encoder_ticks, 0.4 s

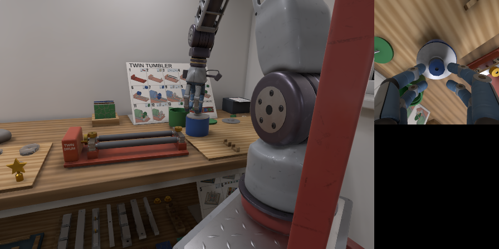R joints 32 19 115 5 44 -150, 707 -247 113, 6 3 -100, -41 91 0, 39, tips 18 -27 147, 18 27 147, -18 26 146, -18 -26 146. Torso joints 382. Base. Camera 205 420 290, 60 -75 -28, -78 -63 3
2417,2268,3360,2101,2543,341,39,18,-27,147,18,27,147,-18,26,146,-18,-26,146,382,0,0,2048

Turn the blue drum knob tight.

2416,2267,3360,2106,2553,179,38,18,-28,147,18,27,147,-18,27,146,-18,-26,146,382,0,0,2048
